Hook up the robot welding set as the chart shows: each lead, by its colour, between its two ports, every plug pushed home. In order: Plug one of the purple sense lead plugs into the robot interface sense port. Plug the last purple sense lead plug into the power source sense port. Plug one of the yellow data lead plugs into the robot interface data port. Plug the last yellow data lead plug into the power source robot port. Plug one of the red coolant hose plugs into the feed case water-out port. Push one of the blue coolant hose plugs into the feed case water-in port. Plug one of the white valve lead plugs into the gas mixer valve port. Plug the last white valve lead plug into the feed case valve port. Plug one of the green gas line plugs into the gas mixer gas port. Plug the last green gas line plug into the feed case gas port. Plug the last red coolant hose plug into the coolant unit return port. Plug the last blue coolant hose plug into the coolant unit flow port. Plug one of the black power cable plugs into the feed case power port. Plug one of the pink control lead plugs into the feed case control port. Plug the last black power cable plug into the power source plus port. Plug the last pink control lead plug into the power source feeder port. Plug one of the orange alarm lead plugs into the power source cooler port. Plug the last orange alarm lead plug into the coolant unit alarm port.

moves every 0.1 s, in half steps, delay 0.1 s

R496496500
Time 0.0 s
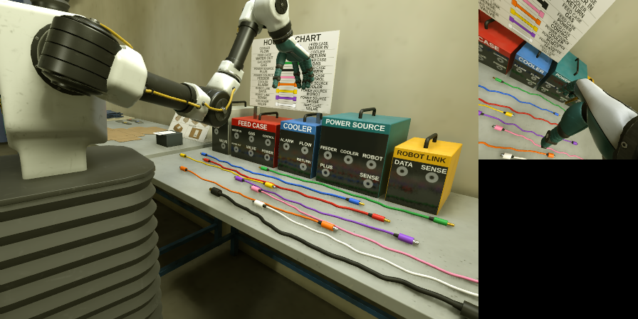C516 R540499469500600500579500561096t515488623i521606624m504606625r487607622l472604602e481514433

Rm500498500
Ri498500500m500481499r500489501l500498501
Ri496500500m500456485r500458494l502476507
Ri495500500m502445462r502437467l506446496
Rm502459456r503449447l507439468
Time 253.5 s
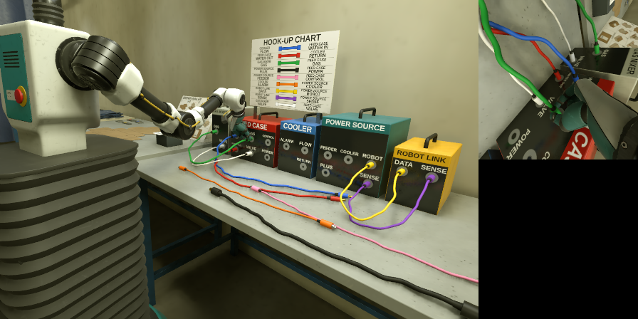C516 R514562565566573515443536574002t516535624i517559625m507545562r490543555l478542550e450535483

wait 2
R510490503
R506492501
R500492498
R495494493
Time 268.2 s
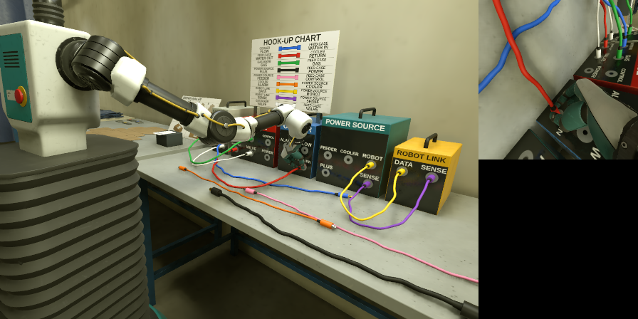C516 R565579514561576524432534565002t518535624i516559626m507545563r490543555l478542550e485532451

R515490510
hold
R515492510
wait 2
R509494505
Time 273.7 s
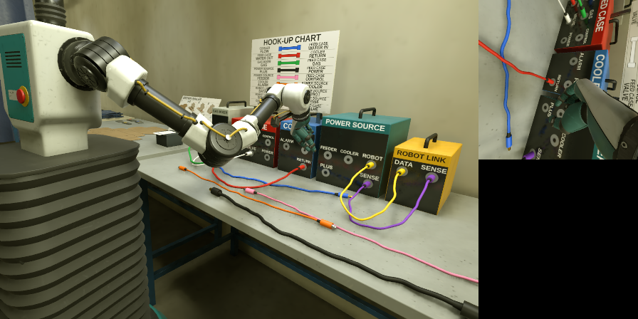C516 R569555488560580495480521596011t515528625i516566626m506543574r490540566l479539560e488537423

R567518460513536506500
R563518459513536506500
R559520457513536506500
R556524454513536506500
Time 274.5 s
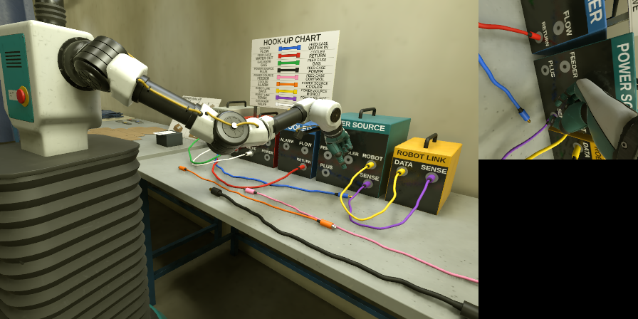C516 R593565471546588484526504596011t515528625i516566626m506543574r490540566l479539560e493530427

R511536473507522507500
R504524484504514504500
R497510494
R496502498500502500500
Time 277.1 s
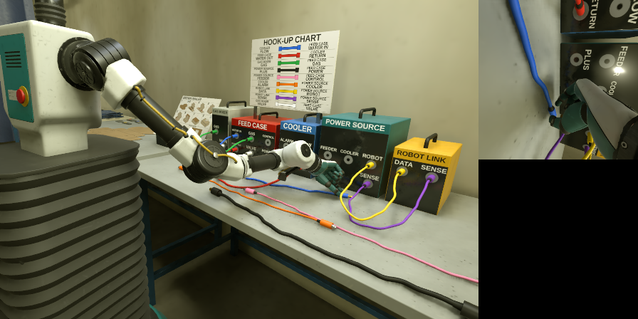C516 R590588468568567470541500591011t515528625i516566626m506543574r490540566l479539560e479549422

hold
hold
hold
Rt500505500i500495500
hold
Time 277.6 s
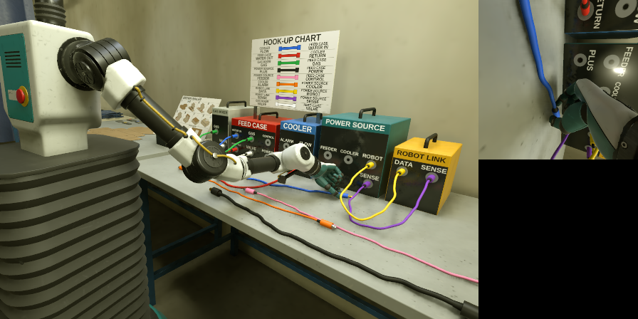C516 R590589468568567470541500591011t515529624i515566626m506543574r490540566l479539560e478549423

Rt500505500i500494500
Rt501505500i501493500
Rt501505500i501493500
Rt501502500i501496499
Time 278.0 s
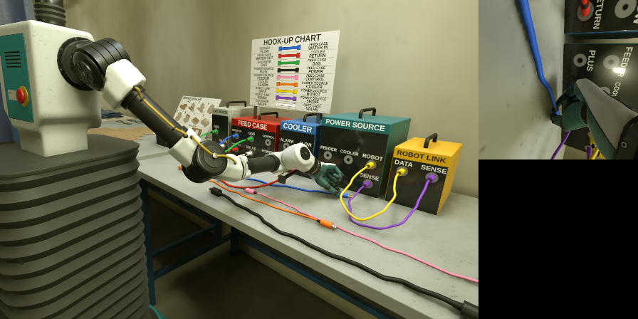C516 R590589468568567470541499591004t515534625i515562627m506543574r490540566l479539560e478549423

Rt502514495i503483494m500500498r500500498l500500498
Rt503527488i505471486m500500497r500500497l501500497
Rt505536481i508464480m500500497
Rt504534482m500500497r500500497l501501497
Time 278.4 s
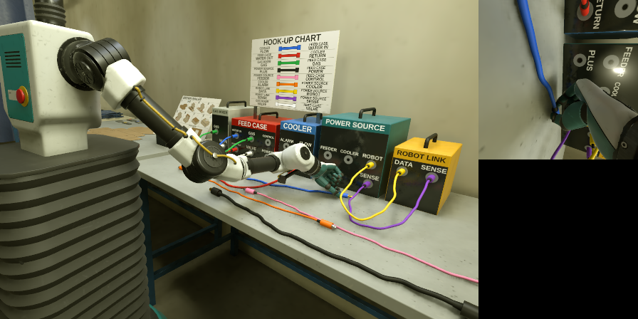C516 R590589468568567470541499591001t515536624i516560626m506544572r490540564l479539558e478549423

Rt505535483i507463480m500500497r500500497
Ri508464480m500500497l501500498
Rm500500497r500500497l500500498
hold
Rm500500497r500501497l500500498
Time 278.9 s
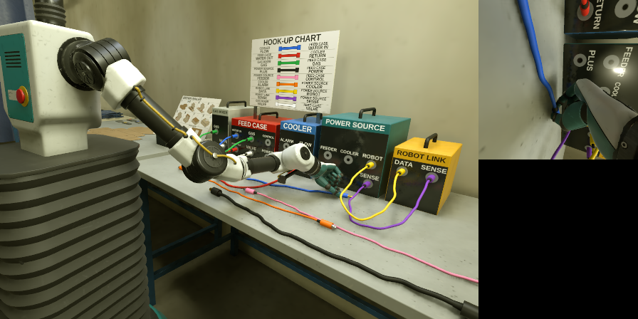C516 R590589468568567470541499591001t514536624i516560626m507544568r490540560l479539555e478549423

hold
R494490497498500498500m500500497r500501498l500501498
R490480499497498494500
R482462502493490489500t505532485i507467483m500501498r499501498
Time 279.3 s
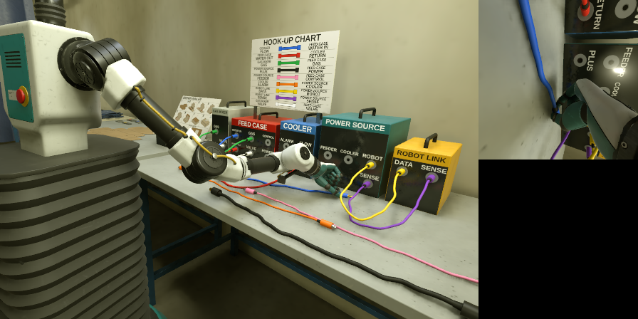C516 R590589468569566470541500591001t514536624i516559626m507544565r490541557l479540552e478550423

R471448503489484487500t504525490i505474488m500501498l500501499
R459442505488474486500t503517494i503481493m500501498
R449446508487468488500r500502499l500501499
R442450511487464492500t503521492i504478491
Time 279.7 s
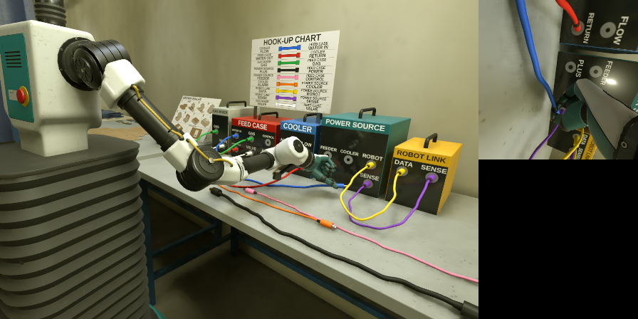C516 R584580469577558475529503596002t515535624i515560626m507545562r490542556l478541551e476551414

R440454513487464494500t503525490i505474489r500501500
R438458517486464496500t504528488i506471487
R435462519488462499500t504531486i506468484
R433462522488462501500t505534483i507465481
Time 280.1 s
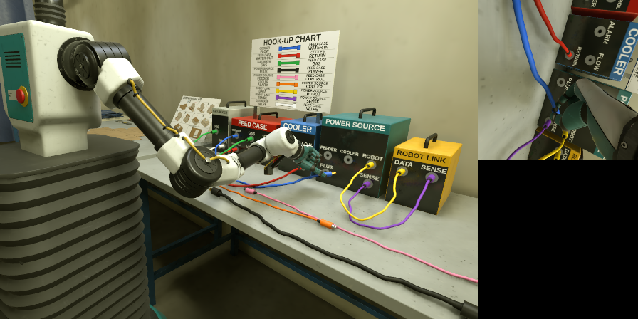C516 R573572473584553489506511599002t515535624i516559626m507545562r490543556l478542550e476548400

R435464524488462503500t505535482i508464480
R436468529488462503500i507464480
R439470535487462505500
R443472542487462507500
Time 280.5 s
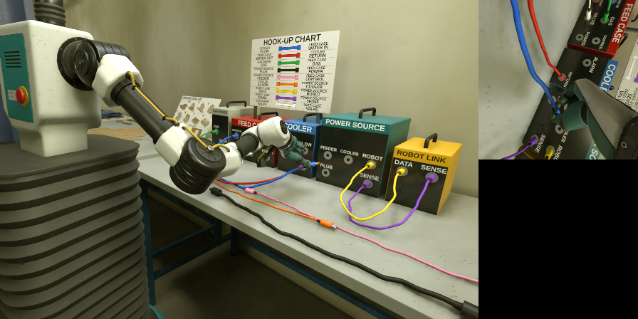C516 R561566478584553506481519596002t515536624i516559626m507545562r490543556l478542550e479541390

R450472548485464508500
R461478556485464508500
R475482561485466508500
R492488566485466508500
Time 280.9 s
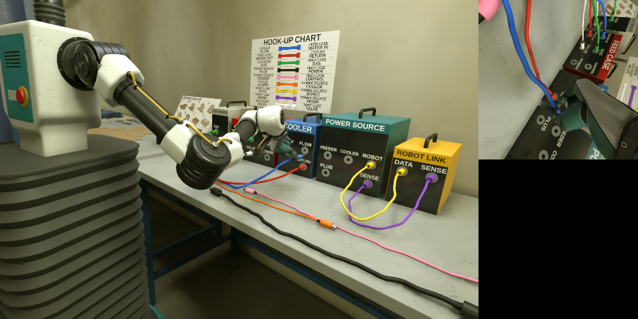C516 R552562488579558520458527587002t515536624i516560626m507545562r490543556l478542550e481540393

R508492567483466508500
R521496565485468508500
R527498560485472506500
R525498541489480505500
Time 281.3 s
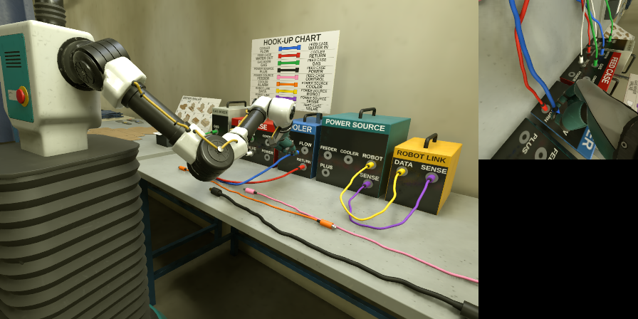C516 R554562501570565530439532572001t515536624i516560626m507545562r490543556l478542550e483544415

R517498526494488501500
R507496509
Rt504528488i506470485
R498494500t503520493i504477491r500501499
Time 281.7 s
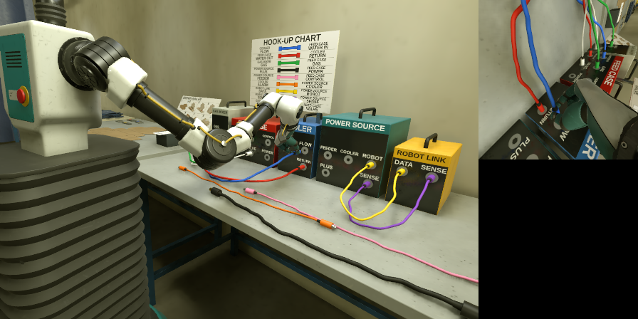C516 R557562506566567533433534566001t515536624i516560626m507545562r490543556l478542550e484542429

R498496500t502516495i503481493r500500499
Rt502517494
hold
hold
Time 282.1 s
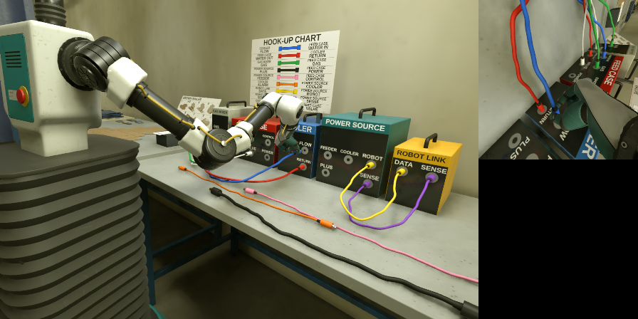C516 R558562506567567533433534566003t516535624i515560626m507545562r490543555l478542550e484542429

R498496500
hold
R498496500
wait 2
R504496502498496504500
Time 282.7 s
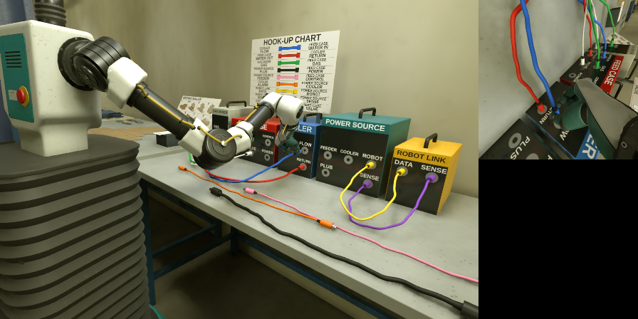C516 R558562506567567533433534566002t516535624i515560626m507545562r490543555l478542550e484542429

R511496507495494505500
R518494516493492507500t500517494r500500501
R520494520493490507500
R518494518493492505500t500519493i504479491m500500501
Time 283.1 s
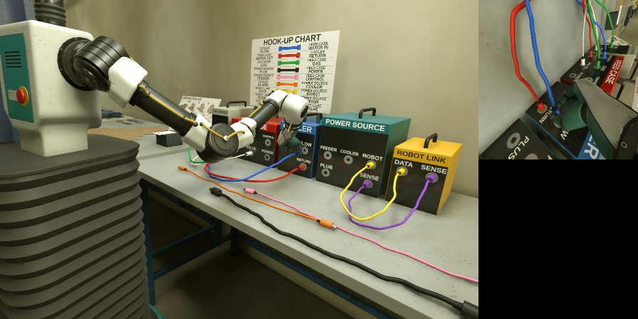C516 R560562508563570533429534562002t516535624i515560626m507545562r490543555l478542550e486539435

R512496514t499517494i503480492
R509496509
R505494507
Rt499520493i504477491
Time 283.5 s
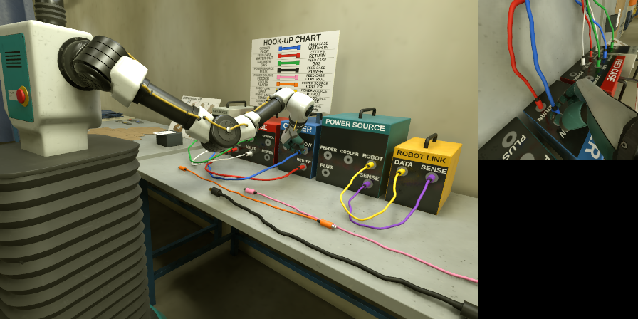C516 R563563511560572533427534559002t516535624i515560626m507545563r490543556l478542550e487534443

Rt500523490i505473488
Rt500527488i506470486
Rt501530486i507467483
Rt501532484i507464480
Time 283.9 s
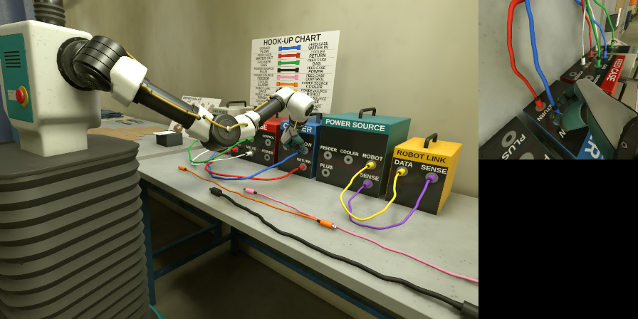C516 R563562511560572533427534559002t517536624i516560626m507545563r490543556l478542550e487533444

R505494505t501533483i508462479
R511492509
R516488514
R516488514
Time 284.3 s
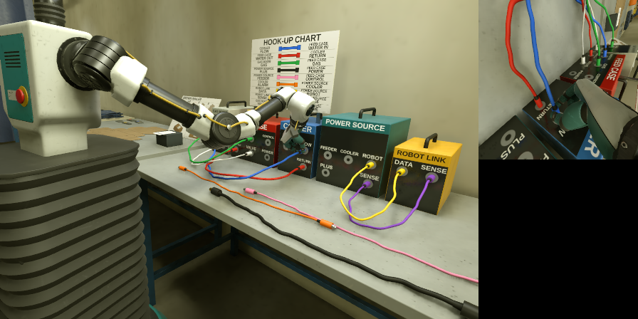C516 R564562512560573533427534559001t517537624i516560626m507545563r490543556l478542550e487532445

R518488514
R519494512t502533483i507462479
R518494514
R513494512
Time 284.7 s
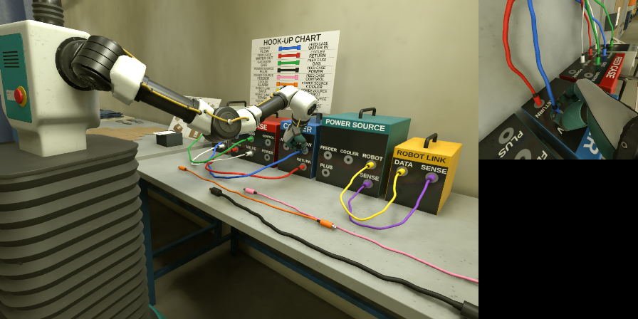C516 R566562513560573533426533559000t517538623i516561626m507545563r490543556l478542550e488529448

hold
hold
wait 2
R507494507
R504496502
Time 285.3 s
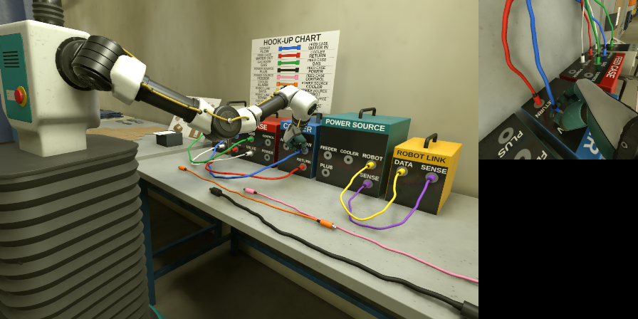C516 R566562513560573533426534559000t518538623i517561626m507545563r490543556l478542550e488528449

R498496500
R493498495
R487498492
R485498492
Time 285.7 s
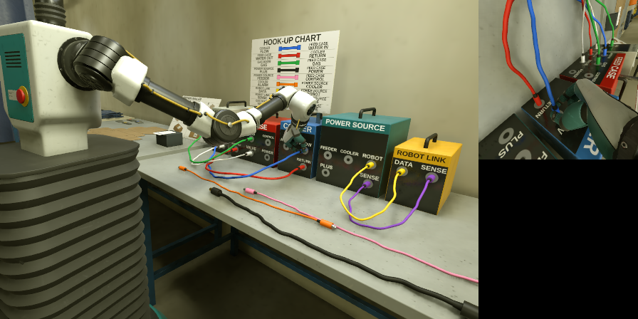C516 R565562513561572533427534559001t517537623i516561626m507545563r490543556l478542550e488531447

R485496492500500500500t503530485i506465482
Rt505533483i507463480
Rt505534483
R489496493
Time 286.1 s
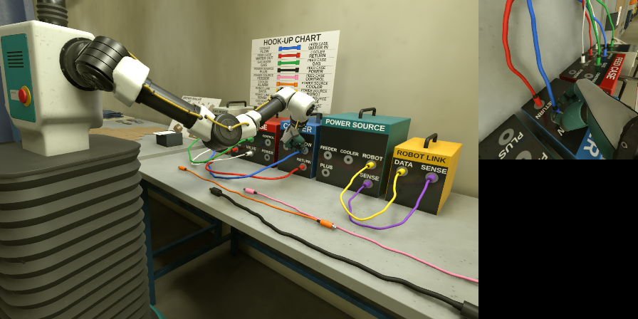C516 R565562513561572534427534560001t516537624i516561626m507545563r490543556l478542550e487533444

hold
R496494498
R509494507
R517492512
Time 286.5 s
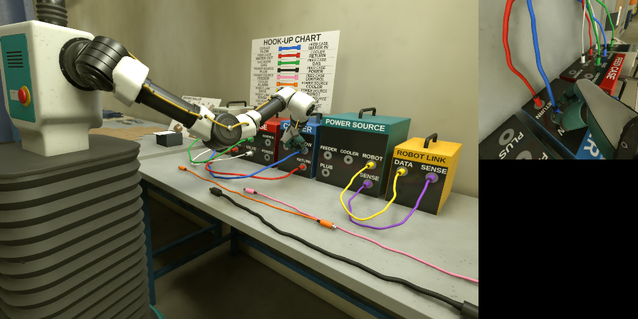C516 R565562513561572533427534560001t516537624i516561626m507545563r490543556l478542550e487533444

R516490514
R517492512
R515494510
R509498505t500517493i502479492
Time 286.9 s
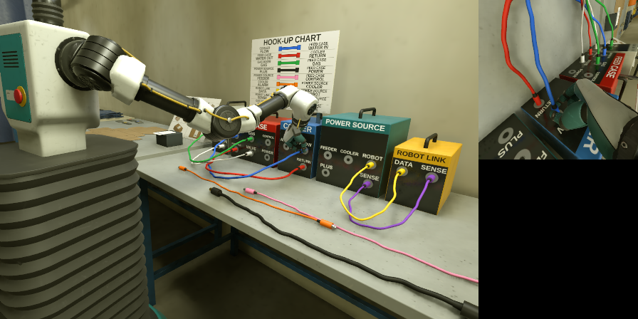C516 R566562513559573533426533559000t519538624i517562626m507545563r490543556l478542550e488528449

R498500500t499500500i500499500
R492500499t499497500i500502500
R490500499t500495500i501503500
R492498499t499493500i500505499m500500502r500499502l500499501
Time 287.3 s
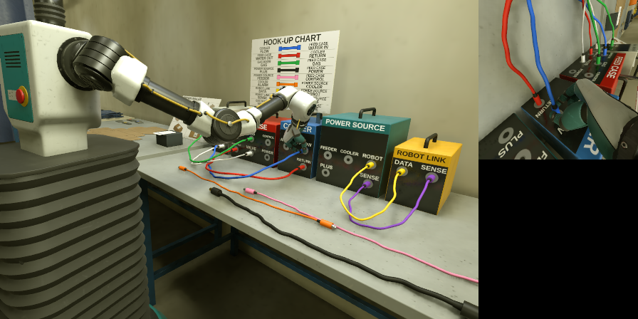C516 R565562513560572533427534559004t518535624i516564627m507545563r490543556l478542550e488530447

R492494497t498493500i499503499m500498506r500500504l500499503
R491490495i499501499m500500506r500499505l501498506
R489486495t498498501i499499500m500499504r500497505l501499504
R485476494i500498500m500500502r500497504
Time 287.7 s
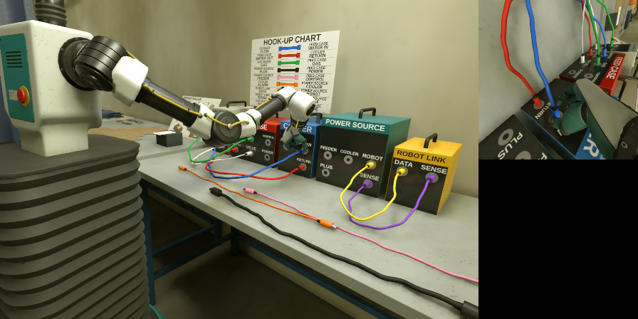C516 R564562513561572533427534559013t516528624i515567625m507544569r490542560l478540555e487532446

R479462491500504500500m499500502r500498503l500500502
R472450485500510500500m499500502r500500502
R467438474500518500500m500500502r500500502
R464434466500526500500m500500502l500500502
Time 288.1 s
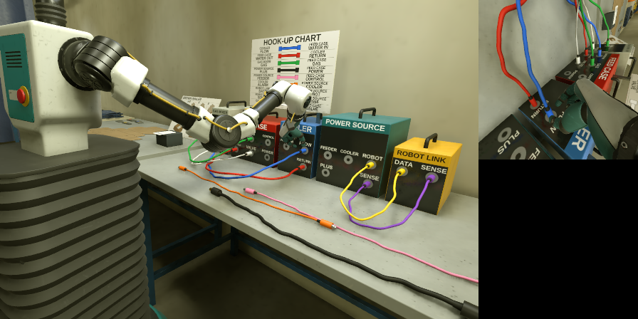C516 R561555511562572531430534562012t515528625i515566626m506544571r490540564l478540557e487534442

R464432462500530500500m500500502r500500502
R470442466500528500500m500500502
R477456475500520500500m500500502l501500501
R486472484500512500500l501499501
